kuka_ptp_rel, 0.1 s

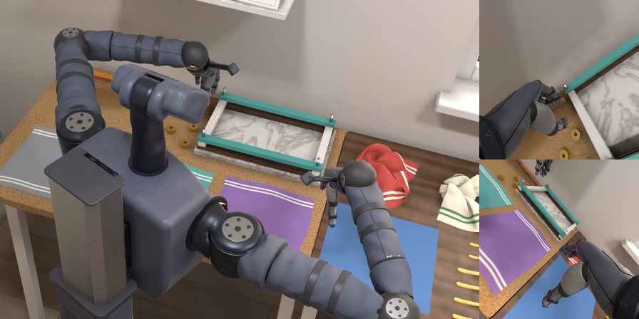R joints 95 83 -80 133 -86 64 -170, 405 -245 931, 0 0 -100, 74 67 0, 96, tips 15 -12 123, 21 106 124, 4 106 125, -13 107 122, -28 104 102. L joints 96 56 -92 114 58 -86 81, 553 261 895, -1 0 -100, -93 -38 1, 28, tips 15 -25 124, 21 -68 125, 4 -68 125, -12 -69 121, -28 -70 109. Torso joints 559. Base. Camera -675 -733 2144, 59 42 -69, 63 -77 8

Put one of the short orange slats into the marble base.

R: PTP_REL {A1 -0.02, A2 0.04, A3 -0.03, A4 -0.04, A5 0.02, A6 -0.04, A7 -0.08}
L: PTP_REL {A1 -0.43, A2 2.33, A3 0.37, A4 -1.08, A5 0.12, A6 1.69, A7 -2.98}
